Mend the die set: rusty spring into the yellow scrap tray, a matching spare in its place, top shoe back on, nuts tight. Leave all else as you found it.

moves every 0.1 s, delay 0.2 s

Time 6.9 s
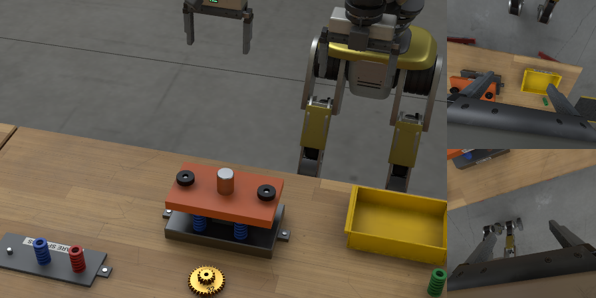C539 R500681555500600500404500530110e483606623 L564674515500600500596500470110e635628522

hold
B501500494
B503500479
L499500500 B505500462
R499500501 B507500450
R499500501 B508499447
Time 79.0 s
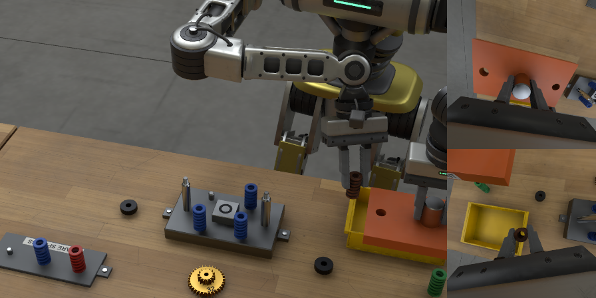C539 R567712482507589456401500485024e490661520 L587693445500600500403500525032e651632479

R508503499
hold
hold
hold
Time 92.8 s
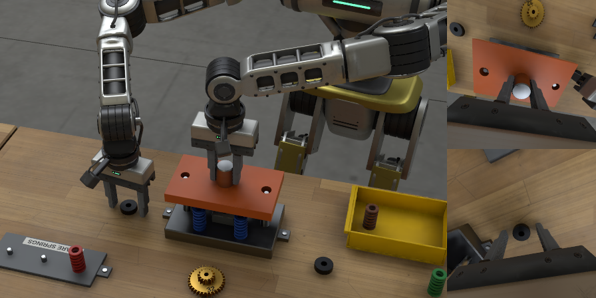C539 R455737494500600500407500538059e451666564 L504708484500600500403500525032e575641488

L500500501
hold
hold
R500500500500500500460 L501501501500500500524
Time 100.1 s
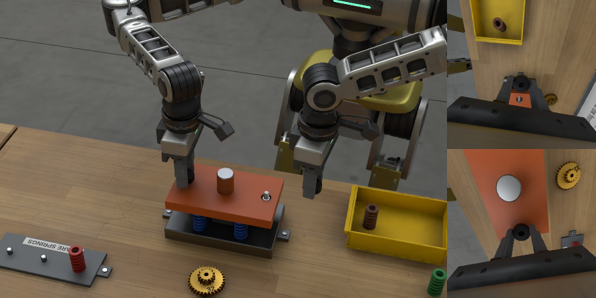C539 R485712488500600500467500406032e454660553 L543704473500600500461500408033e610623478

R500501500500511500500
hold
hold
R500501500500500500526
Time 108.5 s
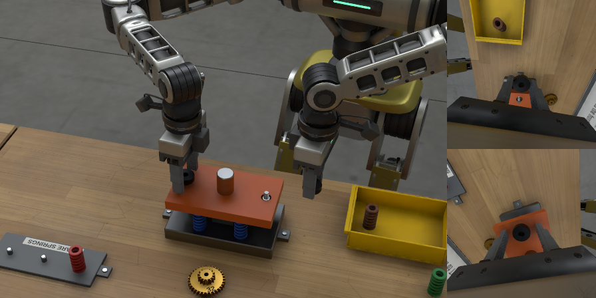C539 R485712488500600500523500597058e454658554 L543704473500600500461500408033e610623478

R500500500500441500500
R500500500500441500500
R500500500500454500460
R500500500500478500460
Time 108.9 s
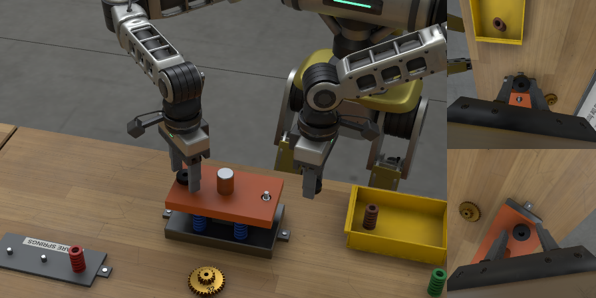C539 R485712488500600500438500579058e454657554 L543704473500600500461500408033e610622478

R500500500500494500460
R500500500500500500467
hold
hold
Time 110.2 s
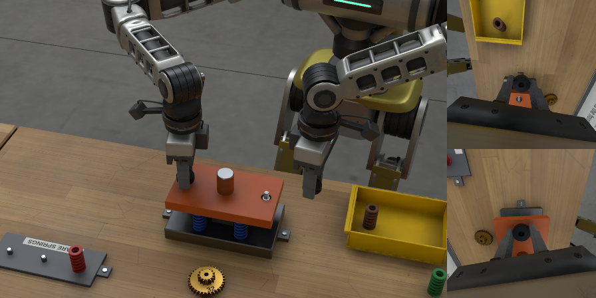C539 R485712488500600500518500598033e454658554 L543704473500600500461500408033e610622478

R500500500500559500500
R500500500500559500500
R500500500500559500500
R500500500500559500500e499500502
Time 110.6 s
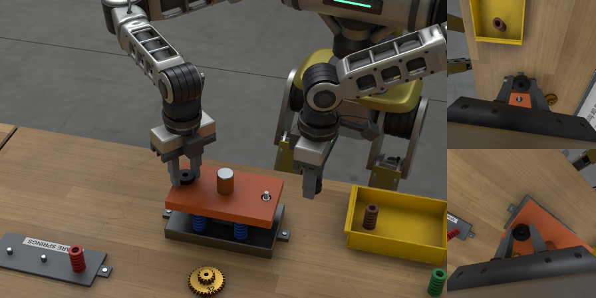C539 R485712488500600500588500547033e454659553 L543704473500600500461500408033e610622478

R500500500500559500500
R500500500500560500500
R500500500500560500500
R500500500500559500500
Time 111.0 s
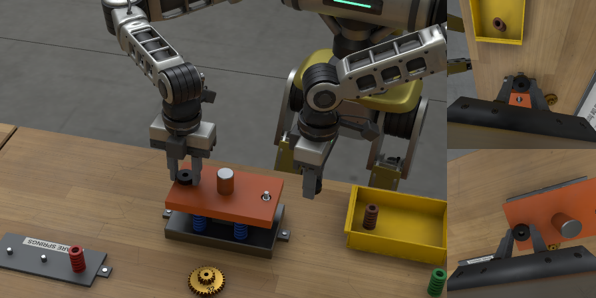C539 R485712488500600500592500461033e454659554 L543704473500600500461500408033e610622478

R500500500500559500500e500497499
R500500500500559500500
R500500500500559500500
R500500500500559500500
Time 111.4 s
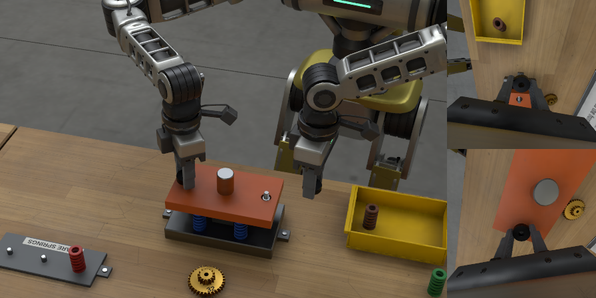C539 R485712488500600500526500403033e454659554 L543704473500600500461500408033e610623478

R500500500500559500500
R500500500500546500500
R500500500500522500500
hold
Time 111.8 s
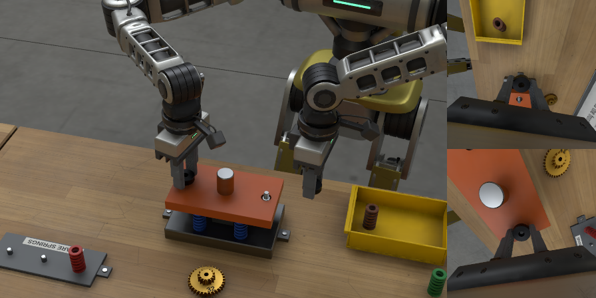C539 R485712488500600500441500420033e454660554 L543704473500600500461500408033e610623478

hold
R500500500500500500525
hold
hold
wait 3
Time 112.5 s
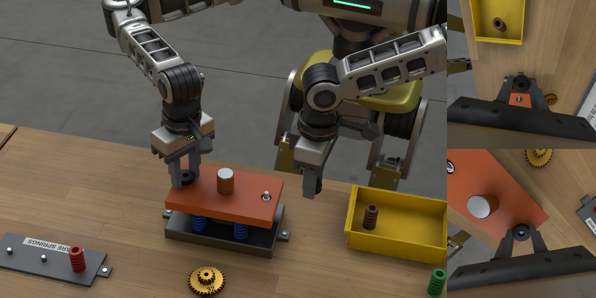C539 R485712488500600500426500433033e454660554 L543704473500600500461500408033e610623478

R500500500500496500500
R500500500500475500500
R500500500500453500500
R500500500500443500500
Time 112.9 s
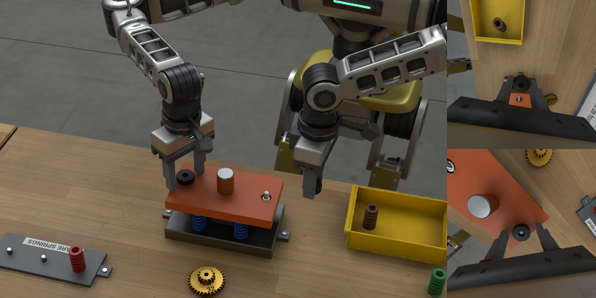C539 R485712488500600500428500431058e454660554 L543704473500600500461500408033e610623478

R500500500500441500500
R500500500500441500500
R500500500500441500500e500494499
R500500500500441500500
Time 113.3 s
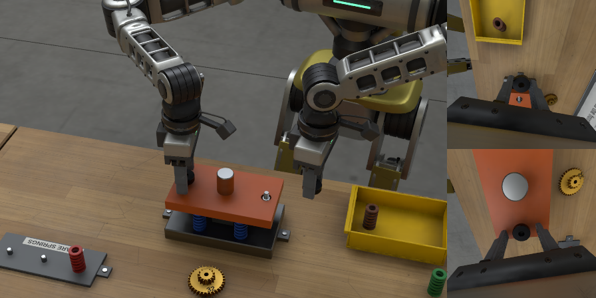C539 R485712488500600500499500400058e454660554 L543704473500600500461500408033e610623478

R500499500499441500500
R500500501500441500500
R500500501500441500500
R501500500500441500500
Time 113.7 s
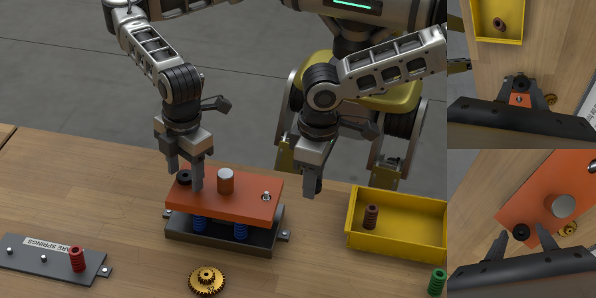C539 R485712488500600500584500446058e454659554 L543704473500600500461500408033e610623478

R500500500500441500500
R500500500500441500500
R500500500500441500500
R500500500500441500500
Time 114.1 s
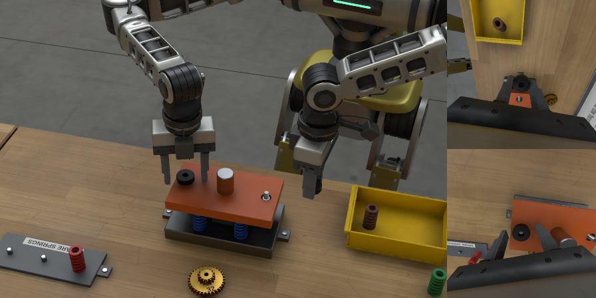C539 R485712489500600500598500521058e454659554 L543704473500600500461500408033e610623478

R500500500500441500500
R500500500500441500500e500497500
R500500500500441500500
R500500500500441500500
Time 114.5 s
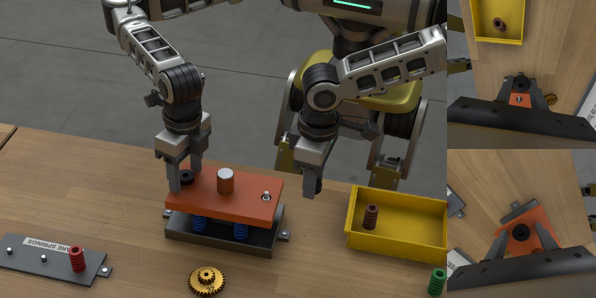C539 R485712489500600500544500590058e454659554 L543704473500600500461500408033e610623478

R500501500500441500500
R500500500500441500500
R500500500500445500460
R500500500500466500460
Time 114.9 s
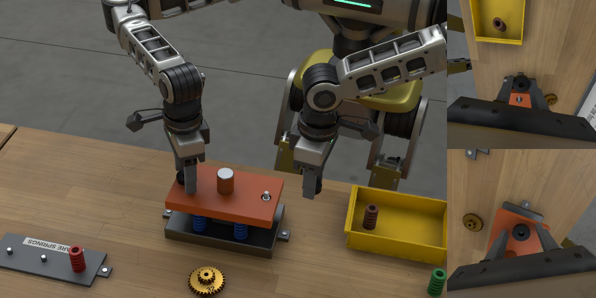C539 R485713488500600500457500590058e454658554 L543704473500600500461500408033e610622478

R500500500500488500460
hold
R500500500500504500500
R500500500500525500500
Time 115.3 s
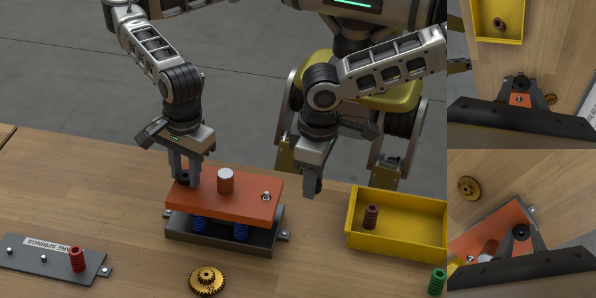C539 R485713489500600500417500556032e454658554 L543704473500600500461500408033e610622478

R500500500500548500500e500496499
R500500500500557500500
R500500500500559500500
R500500500500559500500
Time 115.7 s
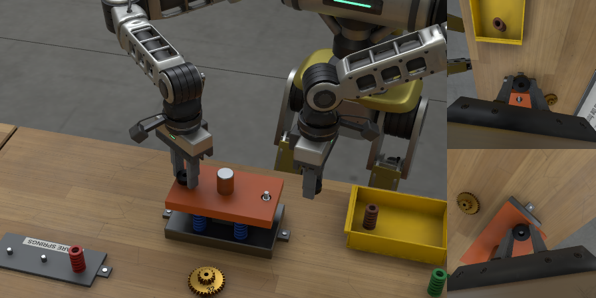C539 R485713489500600500443500582032e454657554 L543704473500600500461500408033e610623478

R500500500500559500500
R500500500500559500500
R500500500500559500500
R500500501500559500500
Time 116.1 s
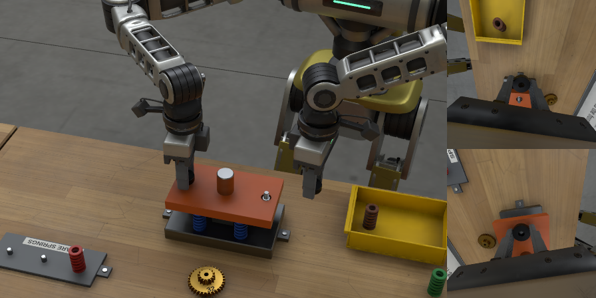C539 R485713488500600500539500592032e454658553 L543704473500600500461500408033e610623478

R500500501500559500500
R500500501500560500500
R500500501500560500500e499499502
R500500501500559500500
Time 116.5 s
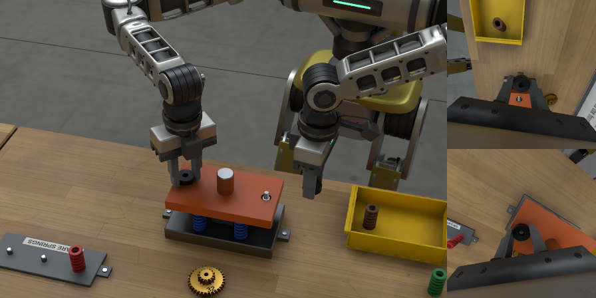C539 R485713488500600500593500537032e454659553 L543704473500600500461500408033e610623478

R500500501500559500500
R500500501500559500500
R500500501500559500500
R501500501500559500500
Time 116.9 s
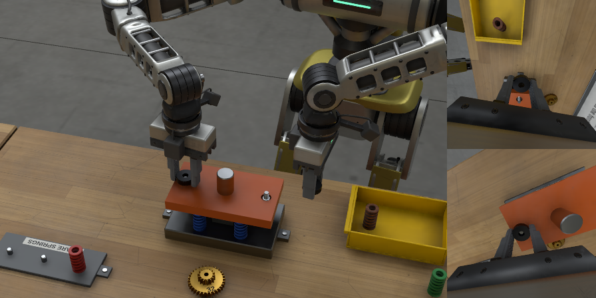C539 R485713488500600500580500441032e454660554 L543704473500600500461500408033e610623478

R501500501500559500500e500500500
R501500501500559500500
R501500500500559500500
R501500500500559500500
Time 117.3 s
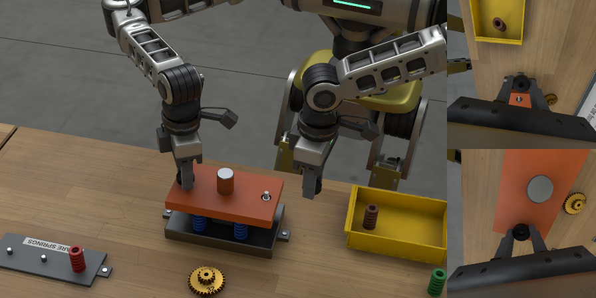C539 R485713488500600500515500401032e454660554 L543704473500600500461500408033e610623478

R501500500500555500500
R501500500500534500500
R501500500500512500500
hold
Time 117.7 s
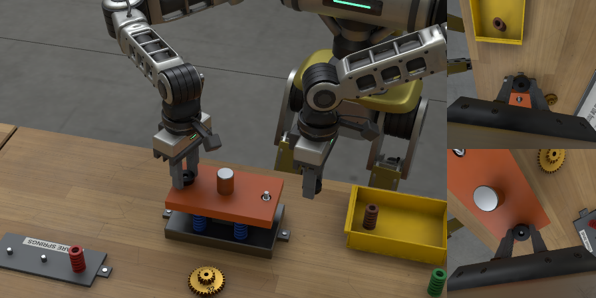C539 R485713489500600500429500429032e454661554 L543704473500600500461500408033e610623478

hold
R501500500500500500526
hold
hold
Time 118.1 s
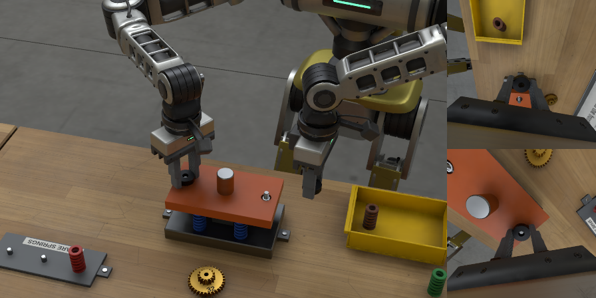C539 R485713489500600500426500433032e454661554 L543704473500600500461500408033e610623478

hold
R499500500500496500500
R499500500500476500500e499495501
R500499500500454500500
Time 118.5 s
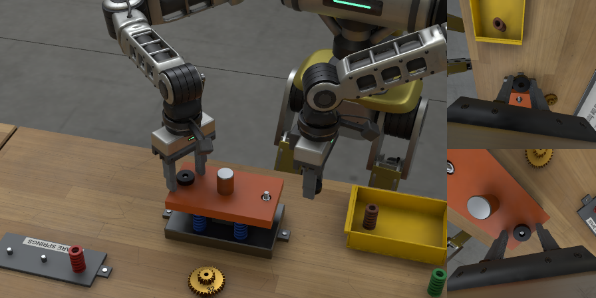C539 R485713489500600500426500432058e454661554 L543704473500600500461500408033e610623478

R500499500500445500500
R500500500500444500500
R500500500500444500500
R500500500500444500500
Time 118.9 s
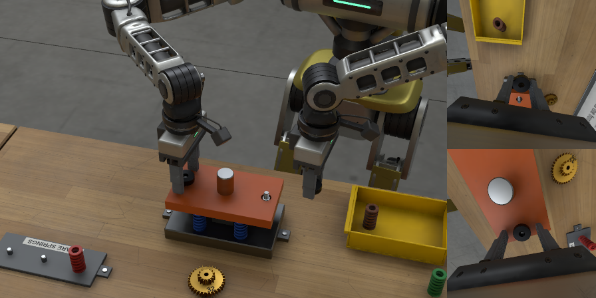C539 R485713489500600500474500403058e454660554 L543704473500600500461500408033e610623478

R500500500500443500500
R500500500500443500500
R500500500499444500500
R500500500499444500500
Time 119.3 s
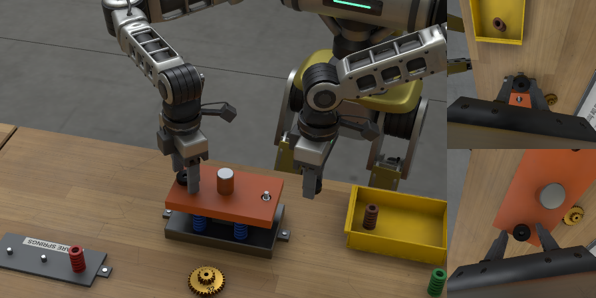C539 R485713489500600500565500424058e454660553 L543704473500600500461500408033e610623478

R500500500500443500500e500494499
R500500500500443500500
R500500500500444500500
R500500500500444500500
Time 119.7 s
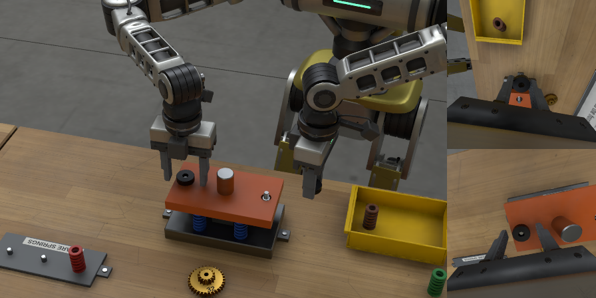C539 R485713488500600500600500500058e454658554 L543704473500600500461500408033e610623478

R500500500500444500500
R500500500500443500500
R500500500500443500500
R500500500500444500500
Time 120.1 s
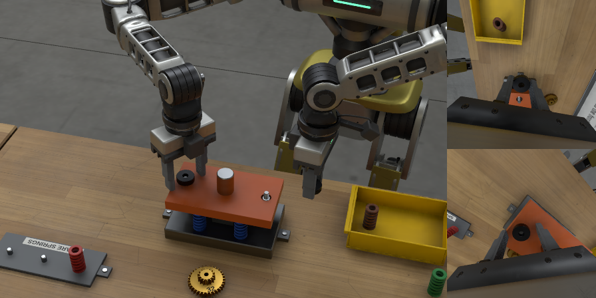C539 R485713488500600500566500575058e454658554 L543704473500600500461500408033e610623478

R500500500500444500500
R500500500500443500500
R500500500500443500500
R500500500500444500500e500497500
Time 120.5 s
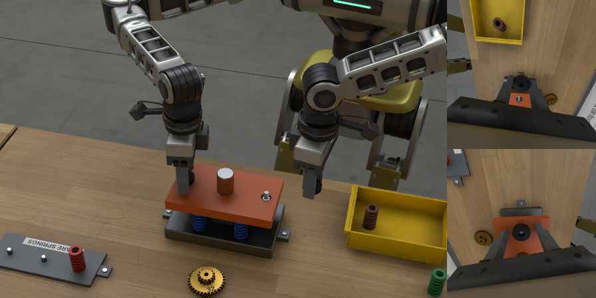C539 R485713488500600500496500600058e454658554 L543704473500600500461500408033e610623478

R500500500500444500500
R500500500500444500500
R499501500500444500500
R500500500500447500460
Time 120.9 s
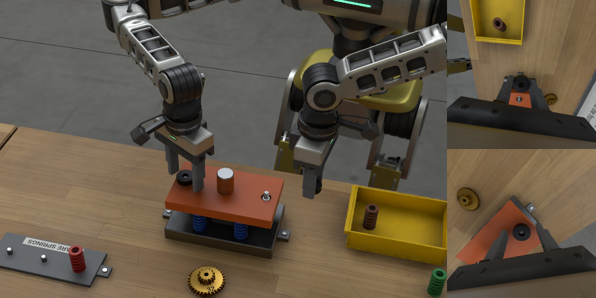C539 R485713488500600500422500562058e454657554 L543704473500600500461500408033e610622478

R500499500500467500460
R500500500500489500460
R500500500500499500467
hold
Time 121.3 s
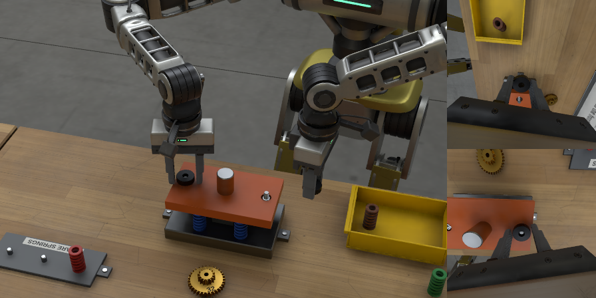C539 R485713488500600500400500497033e454658554 L543704473500600500461500408033e610622478

hold
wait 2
R500500500500525500500
R500500500500550500500
R500500500500558500500e500497499
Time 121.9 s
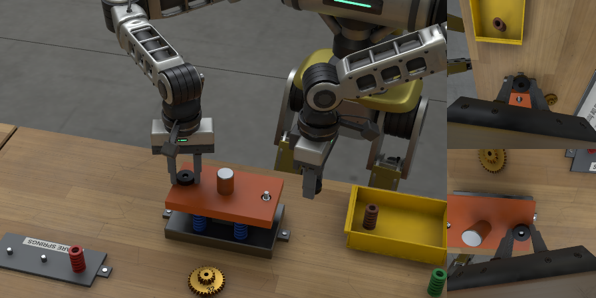C539 R485713488500600500401500511033e454658554 L543704473500600500461500408033e610622478

R500500500500559500500
R500500500500559500500
R500500500500559500500
R500500500500559500500
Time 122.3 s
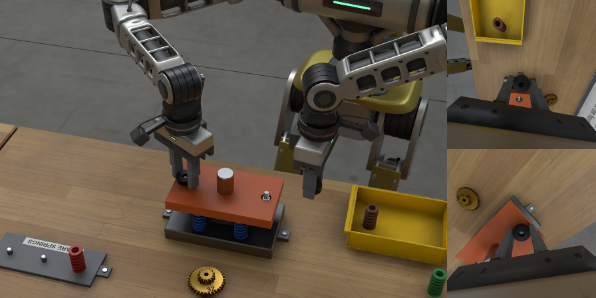C539 R485713488500600500437500577033e454657554 L543704473500600500461500408033e610623478

R500500500500559500500
R500500500500559500500
R500500500500559500500
R500500500500559500500
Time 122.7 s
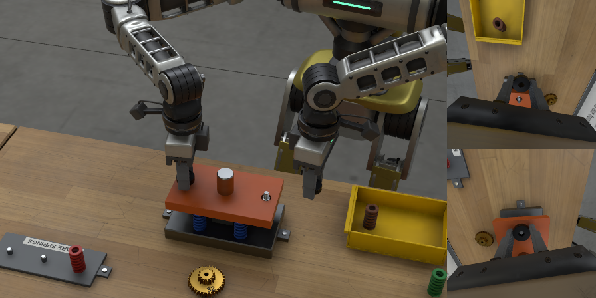C539 R485713488500600500521500598033e454658554 L543704473500600500461500408033e610623478

R500500500500559500500e500498500
R500500500500560500500
R500500500500560500500
R500500500500559500500
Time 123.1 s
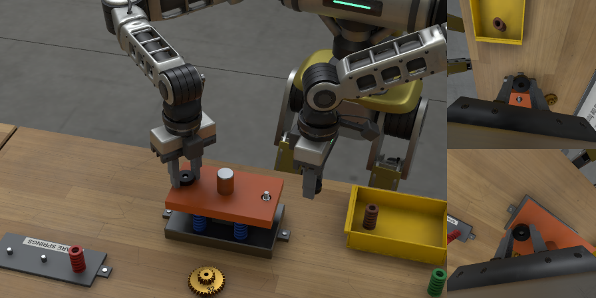C539 R485713488500600500594500534033e454658553 L543704473500600500461500408033e610623478

R500500500500559500500
R500500500500559500500
R500500500500559500500
R500500500500559500500
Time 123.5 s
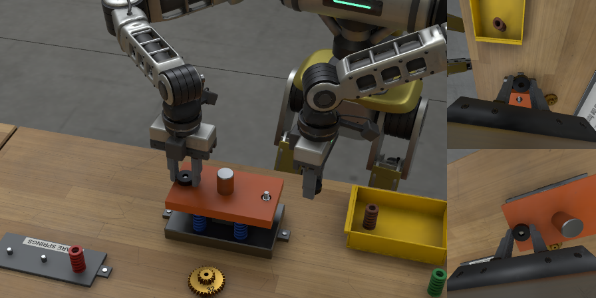C539 R485713488500600500590500457033e454659553 L543704473500600500461500408033e610623478

R500500500500559500500e499499502
R500500500500559500500
R500500500500560500500
R500500500500561500500
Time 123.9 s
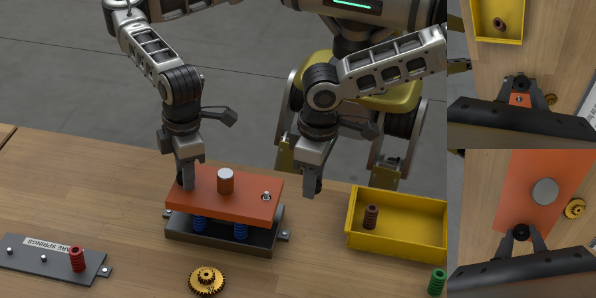C539 R485713488500600500524500403033e454660553 L543704473500600500461500408033e610623478

R501500500500556500500
R500500500500535500500
R500500501500514500500
hold
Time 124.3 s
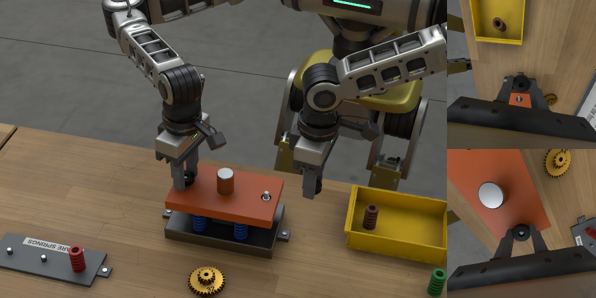C539 R485713488500600500445500416034e454661554 L543704473500600500461500408033e610623478

hold
R500500500500510500500
R500500500500519500500
R500500500500515500500
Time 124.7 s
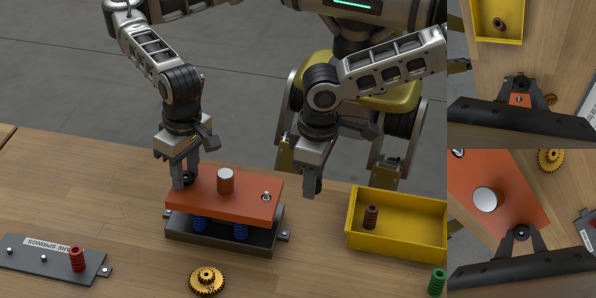C539 R485713488500600500439500421033e454661554 L543704473500600500461500408033e610623478

hold
hold
R500500501500501500525
hold
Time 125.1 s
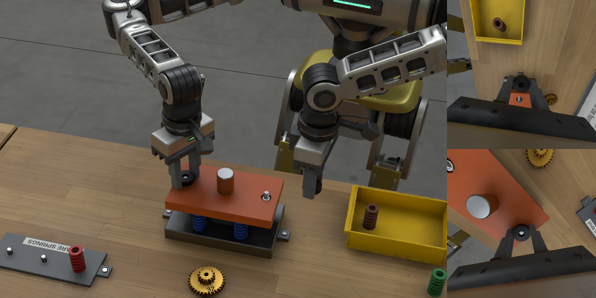C539 R485713488500600500427500432033e454661554 L543704473500600500461500408033e610623478

R500500500
hold
R500498499 L498500501500499500500
R500488500 L488502503500496500500
R498478501500500500503 L476504506500494500500
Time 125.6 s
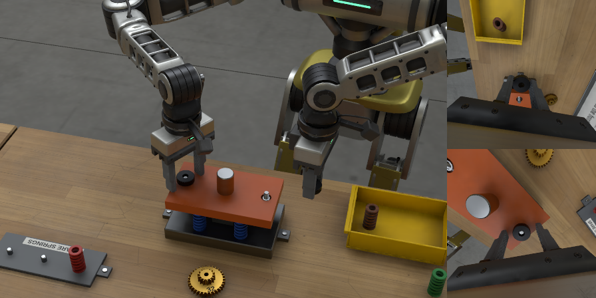C539 R485713489500600500426500432058e454661554 L543704473500600500461500408033e610623478

R487473505e495485508 L468506509500492500500
R473472509500501500505 L464507510500490501500
R462475513 L468506508500491501500
R456480516501500500503 L476505506500494500500
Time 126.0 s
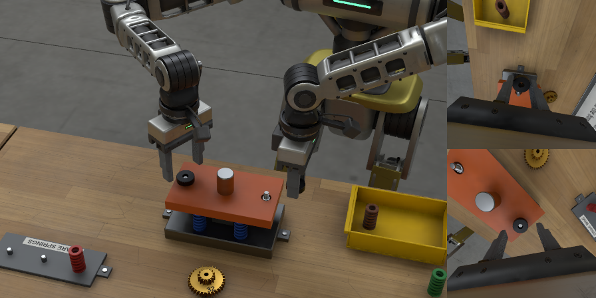C539 R483705489500600500426500432061e453657555 L534706476501600500469500405033e601625479

R454482516 L487502503500497500500
R458484514 L496500501
R468488511
R479492507
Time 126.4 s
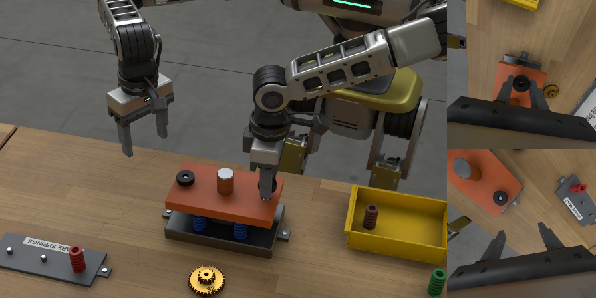C539 R462694496500600500426500433068e449653567 L523708478500600500479500402033e590628482

R489496504
hold
hold
hold
